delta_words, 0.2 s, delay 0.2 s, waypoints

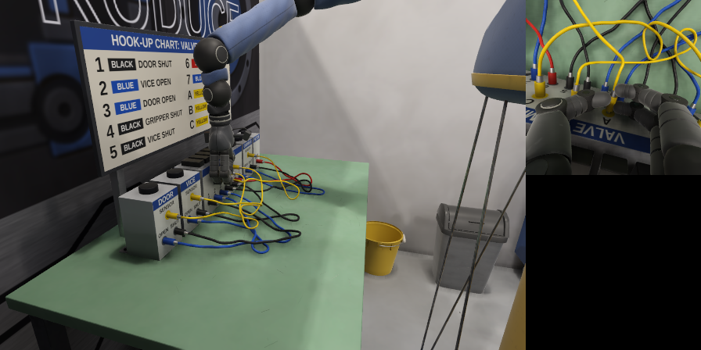R -112 345 923, 5 100 8, -14 9 -99, 3, tips 0 -15 159, 15 11 160, -15 10 161. Base. Camera 1287, 0 33 94, 100 0 0

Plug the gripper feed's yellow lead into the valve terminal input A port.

R left 10 up 1 away 2 close 3t500522485i500484491m500481488 B500500500
